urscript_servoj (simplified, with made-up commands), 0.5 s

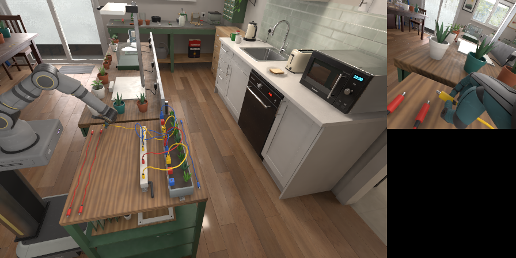R joints -7 48 5 99 -127 -53 80, 405 199 826, -39 8 -92, 21 98 0, 1, tips 15 28 90, 15 48 91, 5 37 57. Torso joints 563. Base. Camera 665 -833 1595, 22 75 -63, 97 -24 6
servoj([-0.1179, 0.8354, 0.0807, 1.7274, -2.2236, -0.9219, 1.3925])
rq_move(251)
set_thumb([0.015, 0.028, 0.090])
set_index([0.015, 0.048, 0.091])
set_middle([0.005, 0.037, 0.057])
set_torso([0.563])
set_base([0.000, 0.000, 0.0000])

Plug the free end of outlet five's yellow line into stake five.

servoj([-0.1408, 0.5205, 0.0027, 1.7343, -2.3006, -0.7947, 1.3833])
rq_move(255)
set_thumb([0.017, 0.042, 0.083])
set_index([0.018, 0.034, 0.084])
set_middle([0.005, 0.037, 0.055])
set_base([0.000, 0.000, 0.0001])
